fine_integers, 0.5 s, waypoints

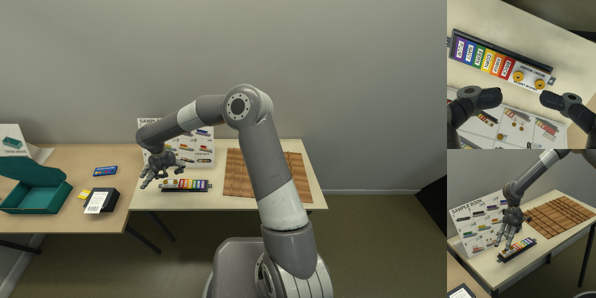R 478 422 157, 2 -1 -100, -33 95 -2, 45, tips 0 -36 158, 30 124 157, 0 33 161, -30 124 157. Base. Camera 18 157 897, 65 0 -76, 1 -100 0
47838,42211,15696,-5171,30824,-244,4510,0,-3559,15802,3034,12411,15747,0,3281,16051,-3034,12428,15696,0,0,0

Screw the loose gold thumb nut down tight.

47258,42219,16872,-5169,30886,-320,4499,0,-3591,15838,3034,12442,15718,0,3292,16042,-3034,12449,15677,10,0,-1
